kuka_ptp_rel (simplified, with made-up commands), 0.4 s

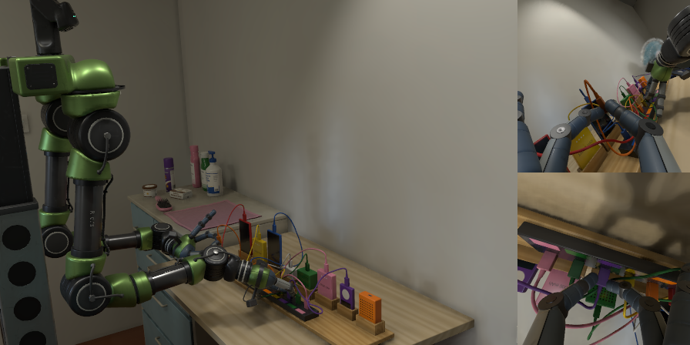R joints -3 -17 110 -61 -42 -67, 544 -255 54, 77 6 -64, -32 90 -31, 54, tips 0 -16 146, 12 102 130, -12 8 144. L joints 0 -17 102 81 -78 -45, 449 11 153, 62 -73 30, -46 -64 -61, 48, tips 0 10 146, 12 -103 128, -12 -6 144. Torso joints 583. Base. Camera -201 -1519 748, 46 86 -23, 88 -48 -5

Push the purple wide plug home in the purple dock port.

R: PTP_REL {A1 0.01, A2 0.00, A3 0.61, A4 0.58, A5 -0.29, A6 -0.77}
R: GRIP(40.9)
R: SET_thumb({thumb_x 0.0, thumb_y -13.1, thumb_z 5.4})
L: PTP_REL {A1 -0.02, A2 -0.03, A3 0.06, A4 -0.01, A5 0.02, A6 0.03}
L: GRIP(32.1)
